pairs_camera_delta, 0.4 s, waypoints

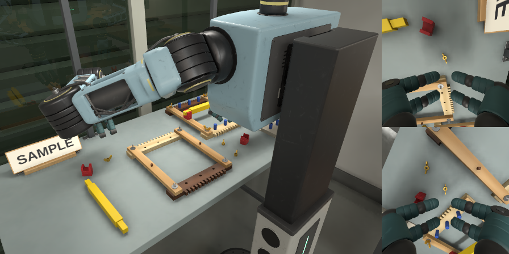R 134 -23 1098, -1 86 51, -98 -11 16, 18, tips 19 -17 109, 19 17 110, -19 17 109, -19 -17 109. L -299 31 1002, 6 83 55, -49 -46 74, 17, tips 19 17 109, 19 -16 109, -19 -16 109, -19 16 109. Base. Camera 641, 1 -86 -50

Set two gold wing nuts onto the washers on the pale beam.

R: position x=+0 y=+0 z=+0 grip=+1 thumb thumb_x=+0 thumb_y=-1 thumb_z=+0 index index_x=+0 index_y=+1 index_z=+0 middle middle_x=+0 middle_y=-1 middle_z=+0 ring ring_x=+0 ring_y=+0 ring_z=+0 | L: position x=-4 y=-1 z=-1 rotation rx=-3.9 ry=-20.4 rz=-8.1 thumb thumb_x=+0 thumb_y=+0 thumb_z=+0 index index_x=+0 index_y=+0 index_z=+0 middle middle_x=+0 middle_y=+0 middle_z=+0 ring ring_x=+0 ring_y=+0 ring_z=+0 | base forward=+0 left=+0 turn_left=+0.0
